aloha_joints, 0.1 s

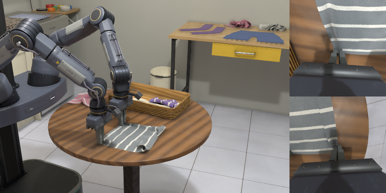R joints -8 60 2 78 -29 49 29, 558 -107 17, 0 0 -100, 0 -100 0, 2. L joints -3 62 15 78 -43 53 36, 552 74 13, 0 0 -100, -10 -100 0, 7. Torso joints 440. Camera 1275 -1134 731, -42 82 -39, 89 45 0
[-0.059, 1.090, 0.265, 1.360, -0.752, 0.928, 0.621, 0.06, -0.139, 1.041, 0.030, 1.362, -0.499, 0.859, 0.507, 0.02, 0.440]

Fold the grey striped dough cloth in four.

[-0.060, 1.094, 0.263, 1.358, -0.753, 0.926, 0.622, 0.04, -0.139, 1.041, 0.030, 1.361, -0.499, 0.859, 0.507, 0.00, 0.440]
